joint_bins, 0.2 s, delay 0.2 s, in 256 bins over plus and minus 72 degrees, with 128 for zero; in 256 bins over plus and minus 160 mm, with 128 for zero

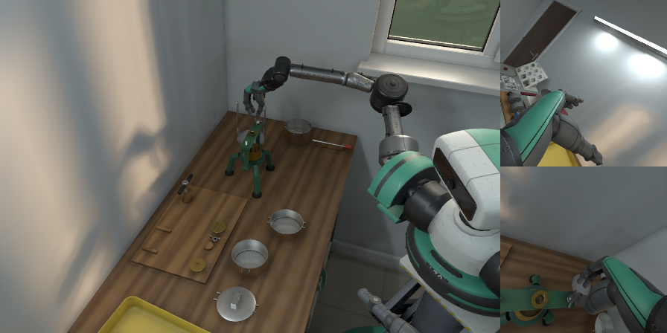R joints 68 135 -63 87 90 -64 37, 176 -781 252, -2 0 -100, 26 -97 -1, 15, tips 15 32 124, 23 63 125, 6 62 125, -10 40 66, -21 39 60. L joints 84 46 -28 108 -114 50 -81, 569 103 539, 29 -96 -4, -95 -28 -15, 96, tips 15 12 123, 21 -106 124, 4 -106 125, -13 -107 122, -28 -104 102. Torso joints 190. Base. Camera 833 303 1068, -39 -66 -64, -86 51 0

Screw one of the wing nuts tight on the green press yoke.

138 124 128 120 139 122 94 40 128 128 128 128 128 128 128 128 128 128 128 128 128 128 128 128 128 128 128 128 128 128 255 128 128 128 128 128 128 128 128 128 128 128 128 128 128 128 128 128 128 128
